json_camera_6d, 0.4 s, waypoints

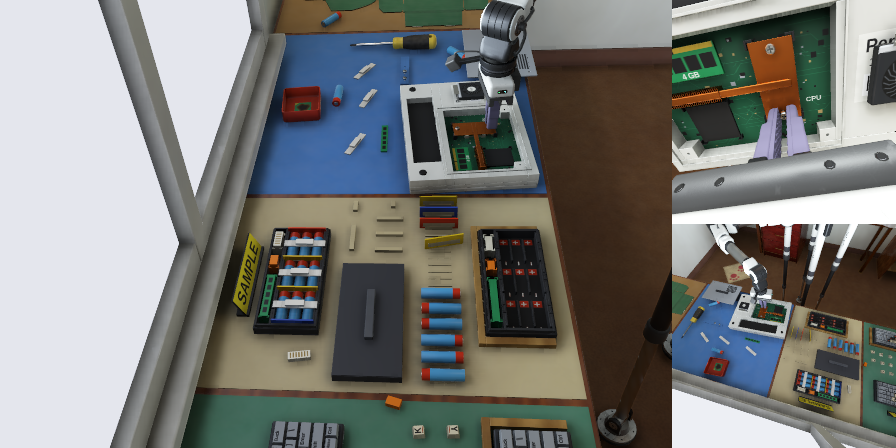R 320 -213 1445, 6 72 70, -5 -69 72, 8. Base. Camera 1679, -8 -72 -69
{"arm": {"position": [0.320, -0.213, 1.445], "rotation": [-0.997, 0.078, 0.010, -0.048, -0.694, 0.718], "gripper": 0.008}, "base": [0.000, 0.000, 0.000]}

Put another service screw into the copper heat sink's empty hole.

{"arm": {"position": [0.321, -0.211, 1.446], "rotation": [-0.561, -0.548, 0.620, 0.825, -0.436, 0.360], "gripper": 0.000}, "base": [0.000, 0.000, 0.000]}
